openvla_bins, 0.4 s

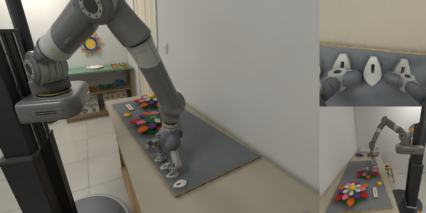R 29 248 779, -5 93 37, -50 -34 80, 35, tips 0 -30 158, 30 125 157, 0 28 160, -30 125 157. Base. Camera 563, -3 -92 -39

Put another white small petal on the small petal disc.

129 134 131 128 128 128 43 128 132 128 128 128 128 128 125 128 128 128 128 128 128 128
